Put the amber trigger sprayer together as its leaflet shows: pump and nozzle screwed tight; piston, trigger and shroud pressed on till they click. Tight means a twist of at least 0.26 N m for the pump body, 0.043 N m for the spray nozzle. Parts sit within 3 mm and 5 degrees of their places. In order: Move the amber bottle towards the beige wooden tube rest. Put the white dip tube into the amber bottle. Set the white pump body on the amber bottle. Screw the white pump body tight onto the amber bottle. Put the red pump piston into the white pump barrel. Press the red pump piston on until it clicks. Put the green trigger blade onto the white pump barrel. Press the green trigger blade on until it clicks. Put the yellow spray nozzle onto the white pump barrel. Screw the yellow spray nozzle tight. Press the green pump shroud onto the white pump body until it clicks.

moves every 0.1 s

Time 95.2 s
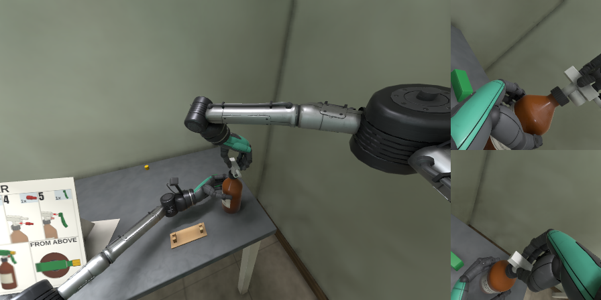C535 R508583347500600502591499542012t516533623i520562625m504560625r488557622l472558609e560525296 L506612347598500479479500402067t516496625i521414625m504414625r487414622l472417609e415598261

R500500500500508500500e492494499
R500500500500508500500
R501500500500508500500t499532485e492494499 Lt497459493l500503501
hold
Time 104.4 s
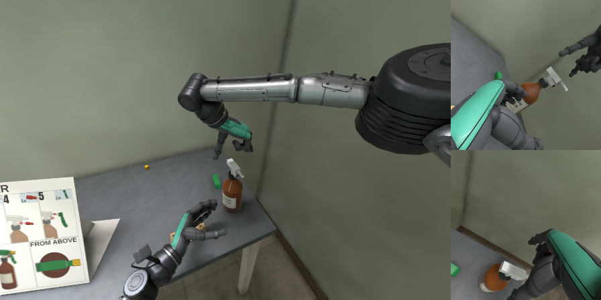C535 R508572347500600502595500533072t515488623i515605624m506543574r490540566l479539560e556515294 L495606314595500530530498405082t515502624i521405625m504405625r488404622l472404607e417599202

L505500492e518501487
L502500497e507500495
Le502500500
Le501500501
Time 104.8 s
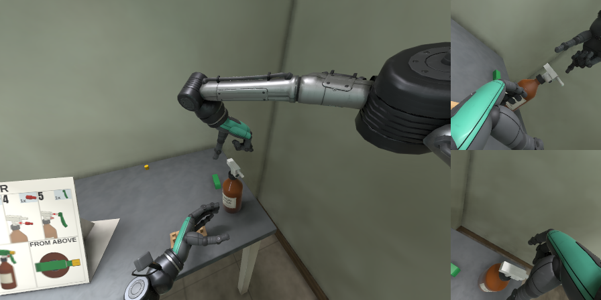C535 R508572347500600502595500533072t515488623i515605624m506543574r490540566l479539560e556515294 L496605312596500529529499404082t515502624i521405625m504405625r488404622l472404607e422599198

Le500500501
hold
hold
R500495500e504513504 L500496500e511498495
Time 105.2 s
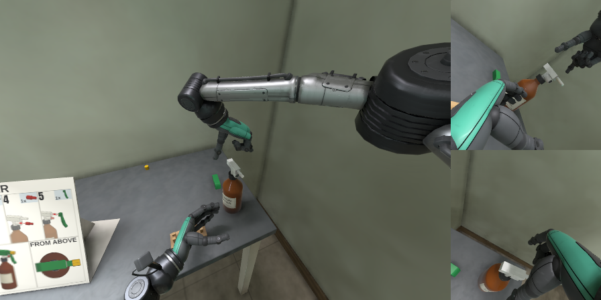C535 R508572347500600502595500533072t515488623i515605624m506543574r490540566l479539560e556515294 L496606312596500529529499404082t515502624i521405625m504405625r488404622l472404607e422599199

R500487500e506519506 L500488500501500500500e521492491
R502481500e504506503 L500481500e523485491
R502482500e500491499 L501481500e519482493
R500489500e499490499 L500488499e514487496
